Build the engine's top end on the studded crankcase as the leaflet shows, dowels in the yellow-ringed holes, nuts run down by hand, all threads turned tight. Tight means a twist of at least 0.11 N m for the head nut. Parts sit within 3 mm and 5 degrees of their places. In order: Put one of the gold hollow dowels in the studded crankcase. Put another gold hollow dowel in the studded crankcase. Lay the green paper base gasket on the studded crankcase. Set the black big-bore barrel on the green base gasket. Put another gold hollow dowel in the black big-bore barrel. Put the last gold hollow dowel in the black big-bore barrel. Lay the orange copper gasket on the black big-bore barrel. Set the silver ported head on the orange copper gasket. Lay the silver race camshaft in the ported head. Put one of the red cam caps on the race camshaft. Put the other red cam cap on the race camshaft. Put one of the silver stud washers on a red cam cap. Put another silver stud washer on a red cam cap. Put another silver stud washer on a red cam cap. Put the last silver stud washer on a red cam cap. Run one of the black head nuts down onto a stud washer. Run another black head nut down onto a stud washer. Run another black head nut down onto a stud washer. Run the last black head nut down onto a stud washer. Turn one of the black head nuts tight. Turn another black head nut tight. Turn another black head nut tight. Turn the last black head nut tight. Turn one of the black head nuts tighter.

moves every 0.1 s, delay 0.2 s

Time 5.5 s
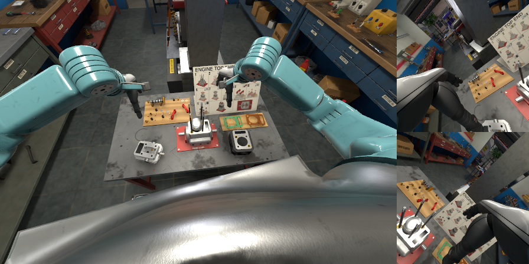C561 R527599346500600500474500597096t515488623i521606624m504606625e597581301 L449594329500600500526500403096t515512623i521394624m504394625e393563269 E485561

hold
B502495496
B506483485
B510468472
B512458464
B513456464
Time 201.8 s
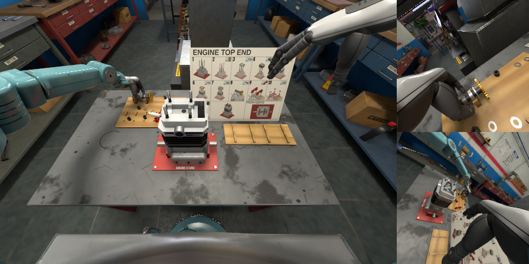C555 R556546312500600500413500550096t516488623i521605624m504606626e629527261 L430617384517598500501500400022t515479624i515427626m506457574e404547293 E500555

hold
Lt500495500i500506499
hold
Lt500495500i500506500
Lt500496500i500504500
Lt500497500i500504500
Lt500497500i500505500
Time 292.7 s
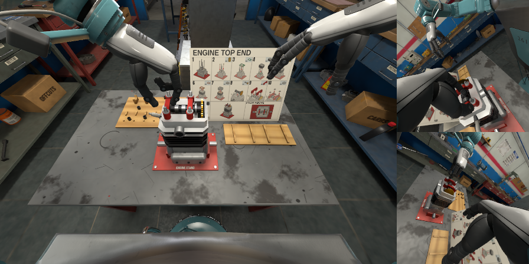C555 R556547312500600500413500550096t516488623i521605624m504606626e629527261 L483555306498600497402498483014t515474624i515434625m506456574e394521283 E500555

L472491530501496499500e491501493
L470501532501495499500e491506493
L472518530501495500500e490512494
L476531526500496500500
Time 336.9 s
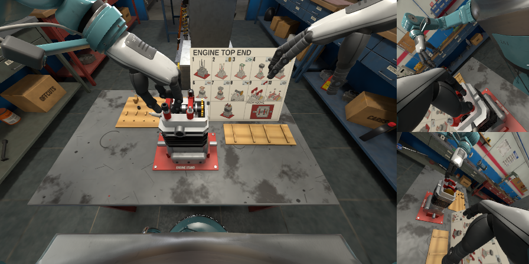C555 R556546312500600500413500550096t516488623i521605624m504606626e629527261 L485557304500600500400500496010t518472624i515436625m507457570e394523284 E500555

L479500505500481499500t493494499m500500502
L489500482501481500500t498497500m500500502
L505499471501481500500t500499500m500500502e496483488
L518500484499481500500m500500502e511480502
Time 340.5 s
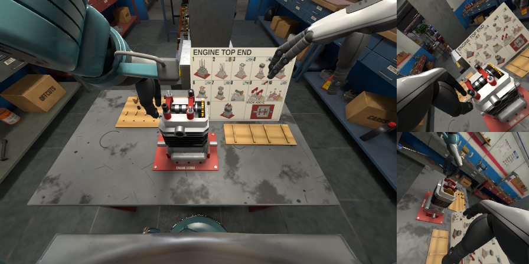C555 R556546312500600500413500550096t516488623i521605624m504606626e629527261 L481557302500600501500501400009t515470624i515435625m507457574e408498280 E500555

L507501519i501506499
L484501515e484506495
L471501504i500501500
L477500489
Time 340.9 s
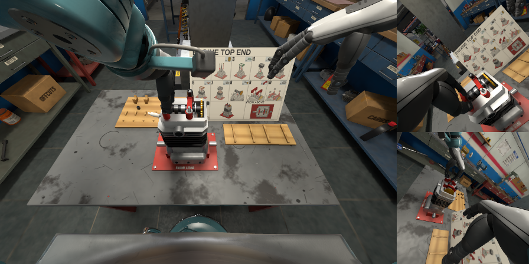C555 R556546312500600500413500550096t516488623i521605624m504606626e629527261 L485557307500600500500500400008t515470625i515436625m507457574e413498283 E500555

L492500482t494495499
L515500485t499498499
L529500496
L523500511
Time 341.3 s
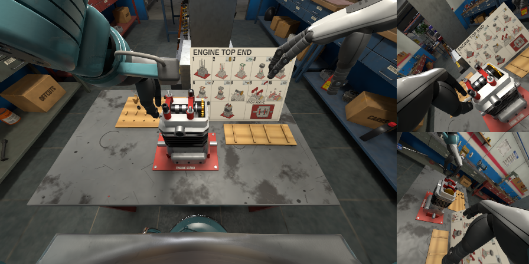C555 R556546312500600500413500550096t516488623i521605624m504606626e629527261 L479557302501600500500500400008t515470625i515436625m507457574e406499279 E500555

L507501519t500501500
L485500515
L472500504e472506487
L477500489
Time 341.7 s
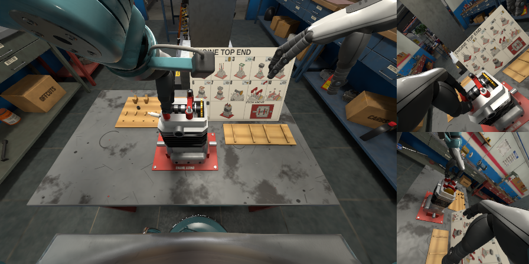C555 R556546312500600500413500550096t516488623i521605624m504606626e629527261 L485557307500600500500500400008t515470624i515436626m507457574e413498283 E500555

L492500481t494494499
L515500485t499498500
L529500496
L523500511
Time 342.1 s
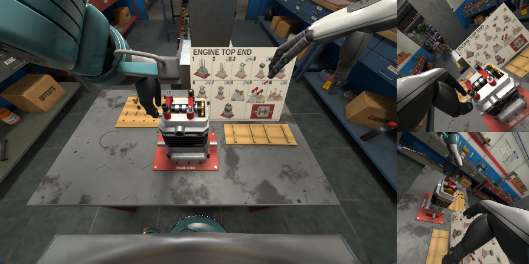C555 R556546312500600500413500550096t516488623i521605624m504606626e629527261 L480557302501600500500500400009t514470624i515436626m507457574e406498278 E500555

L507501519i501507499
L485501515i500502500
L471500504e471507488
L477500489i500499500
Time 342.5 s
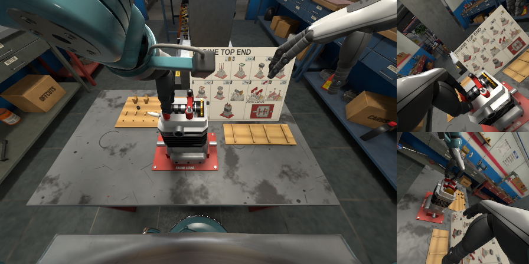C555 R556546312500600500413500550096t516488623i521605624m504606626e629527261 L484557307500600500500500400010t518472625i515437626m507457574e411499282 E500555

L489500481t495494499
L499500485t499498500
Lt500499500
hold
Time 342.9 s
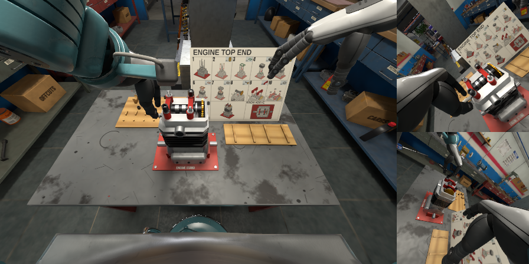C555 R556546312500600500413500550096t516488623i521605624m504606626e629527261 L478557302500600500500500400008t515470625i515436626m507457574e405499278 E500555

hold
L516500500
L530500502
L524501511
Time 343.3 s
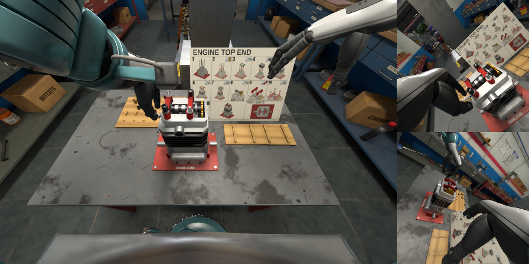C555 R556546312500600500413500550096t516488623i521605624m504606626e629527261 L481557302500600500500500400009t515470625i515435626m507457574e408498280 E500555

L507501519i501507499
L484500515i500502500e484506495
L471500504i500501500
L477500489
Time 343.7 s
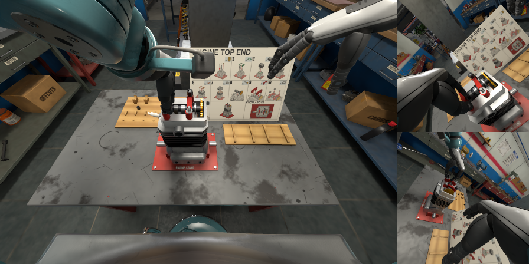C555 R556546312500600500413500550096t516488623i521605624m504606626e629527261 L485558307500600500500500400008t515470625i515436626m507457574e413498283 E500555

L492500482t494495499
L515500485t498498499
L529500496t500500499
L523500510t501500500
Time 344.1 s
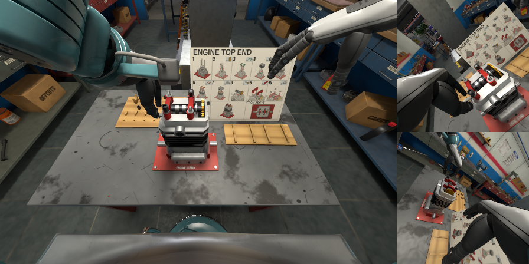C555 R556546312500600500413500550096t516488623i521605624m504606626e629527261 L481557302500600500500500400009t514470625i515435626m507457574e408498280 E500555

L507501519i501507498
L485500515i500502499e484505495
L471500504
L477500489i500499500
